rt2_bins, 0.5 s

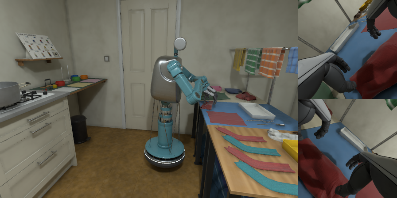R 425 -75 833, 3 0 -100, 99 -16 3, 68, tips 15 5 124, 21 88 125, 4 88 125. L 473 89 829, 2 -1 -100, -95 31 -3, 39, tips 15 -21 124, 21 -74 125, 4 -77 125. Base. Camera 121 -1649 1322, -18 94 -29, 98 18 0

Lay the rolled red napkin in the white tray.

0 127 128 112 128 126 128 75 128 128 128 128 128 128 128 128 128 128 128 112 129 127 125 144 128 130 128 128 127 128 128 129 128 128 128 128
